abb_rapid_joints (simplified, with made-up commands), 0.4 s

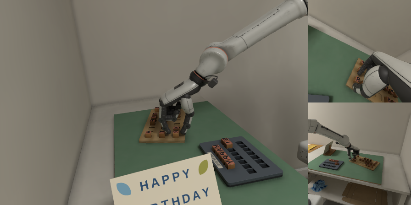R joints 25 9 111 -8 24 -4, 625 -241 51, 3 -2 -100, 90 -43 4, 18, tips 22 39 176, 22 93 178, 9 62 105, -14 57 93, -31 55 85. Torso joints 410. Base. Camera 890 456 431, -25 -91 -34, -95 30 -9
MoveAbsJ [24.8,9.5,111.1,-7.6,23.5,-3.8], v10, fine, tool0;
g_MoveTo 17.8;
Set_thumb [21.8,38.6,176.4];
Set_index [21.9,93.4,178.2];
Set_middle [9.1,61.8,105.1];
Set_ring [-13.8,57.3,93.5];
Set_little [-30.6,55.2,84.6];
Set_torso [409.8];
Set_base [0.0,0.0,0.0];

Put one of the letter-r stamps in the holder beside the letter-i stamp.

MoveAbsJ [24.9,9.7,111.5,-7.5,22.4,-3.4], v20, fine, tool0;
g_MoveTo 8.6;
Set_thumb [20.9,44.1,176.4];
Set_index [22.1,84.3,178.3];
Set_middle [9.0,62.0,105.4];
Set_ring [-13.9,57.3,92.8];
Set_little [-30.3,55.2,84.7];
Set_base [0.0,-0.1,0.0];
